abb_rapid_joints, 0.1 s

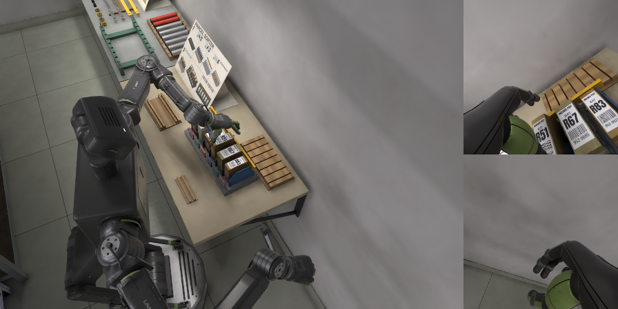R joints 109 68 -105 108 -108 61 -135, 520 -322 263, 2 1 -100, 100 1 2, 26, tips 15 26 125, 24 67 125, 6 67 125, -10 40 66, -22 39 59. L joints 88 72 -94 136 45 -82 86, 420 284 202, 6 3 -100, -95 -30 -6, 96, tips 14 16 121, 21 -109 123, 5 -110 125, -10 -38 59, -21 -38 54. Torso joints 436. Base. Camera 249 -611 1326, 13 58 -81, 98 -20 1
T_ROB_R: MoveAbsJ [109.0,68.4,-105.3,107.8,-108.1,60.7,-135.5], vmax, fine, tool0;
T_ROB_R: g_MoveTo 25.8;
T_ROB_R: Set_thumb [15.0,26.2,124.5];
T_ROB_R: Set_index [24.0,67.0,125.4];
T_ROB_R: Set_middle [6.4,67.0,124.9];
T_ROB_R: Set_ring [-9.7,40.2,66.0];
T_ROB_R: Set_little [-21.5,39.1,59.3];
T_ROB_L: MoveAbsJ [88.2,72.1,-93.7,135.8,45.0,-82.2,85.6], vmax, fine, tool0;
T_ROB_L: g_MoveTo 96.0;
T_ROB_L: Set_thumb [13.5,16.3,121.1];
T_ROB_L: Set_index [21.5,-108.6,123.1];
T_ROB_L: Set_middle [4.5,-109.6,124.5];
T_ROB_L: Set_ring [-9.6,-37.9,58.8];
T_ROB_L: Set_little [-20.6,-38.5,53.6];
Set_torso [435.8];
Set_base [0.0,0.0,0.0];

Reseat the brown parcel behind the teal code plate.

T_ROB_R: MoveAbsJ [108.9,68.3,-105.3,107.5,-108.0,60.6,-135.6], vmax, fine, tool0;
T_ROB_R: g_MoveTo 25.7;
T_ROB_R: Set_thumb [15.0,25.7,124.4];
T_ROB_R: Set_index [24.0,67.8,125.4];
T_ROB_R: Set_middle [6.5,67.0,124.9];
T_ROB_R: Set_ring [-9.8,40.2,65.6];
T_ROB_R: Set_little [-21.4,39.1,59.4];
T_ROB_L: MoveAbsJ [88.4,66.2,-92.7,134.6,45.9,-86.2,88.9], vmax, fine, tool0;
T_ROB_L: Set_thumb [15.5,12.3,123.0];
T_ROB_L: Set_index [23.5,-105.7,124.1];
T_ROB_L: Set_middle [6.5,-106.6,125.5];
T_ROB_L: Set_ring [-9.6,-39.9,65.8];
T_ROB_L: Set_little [-20.6,-38.5,57.6];
Set_base [-0.1,0.2,0.0];
